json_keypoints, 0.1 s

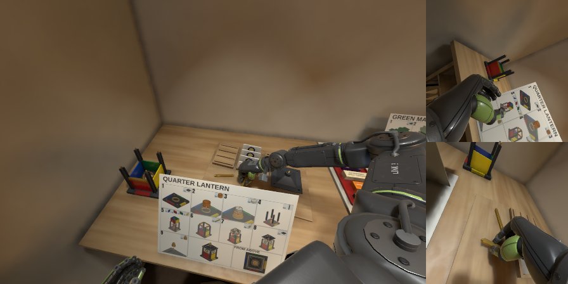R 423 -364 41, -4 9 -99, 89 45 0, 0, tips 15 36 125, 16 55 126, 6 45 63, -10 43 56, -22 42 51. L 274 101 151, 42 -90 8, -88 -39 26, 26, tips 15 -27 124, 21 -67 125, 4 -67 126, -12 -68 122, -27 -70 109. Base. Camera 98 -36 680, 67 -34 -67, -45 -89 0
{"right": {"points": [428.0, -374.7, 160.6, 414.0, -368.2, 41.2, 431.8, -359.2, 41.3], "thumb": [15.3, 35.8, 125.0], "index": [16.3, 54.9, 126.0], "middle": [6.4, 44.8, 63.2], "ring": [-10.0, 42.9, 56.0], "little": [-21.9, 42.0, 50.6]}, "left": {"points": [223.3, 209.3, 140.7, 253.5, 92.0, 156.7, 293.8, 109.6, 144.8], "thumb": [15.0, -26.6, 124.4], "index": [20.9, -67.3, 125.0], "middle": [4.1, -67.0, 125.7], "ring": [-12.4, -68.1, 121.7], "little": [-27.4, -69.8, 109.0]}, "base": [0.0, 0.0, 0.000]}

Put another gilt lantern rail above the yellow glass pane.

{"right": {"points": [424.8, -378.8, 160.5, 411.2, -371.9, 41.1, 429.0, -362.8, 41.2], "thumb": [19.2, 55.9, 117.9], "index": [19.7, 36.0, 118.7], "middle": [6.4, 44.9, 63.1], "ring": [-10.1, 43.3, 56.0], "little": [-21.5, 42.0, 50.5]}, "left": {"points": [220.1, 205.5, 142.2, 250.4, 88.2, 157.9, 290.6, 105.8, 146.2], "thumb": [15.2, -26.5, 124.4], "index": [20.9, -67.2, 125.5], "ring": [-12.5, -67.4, 121.7], "little": [-27.4, -69.7, 108.9]}, "base": [-0.8, -1.0, -0.001]}
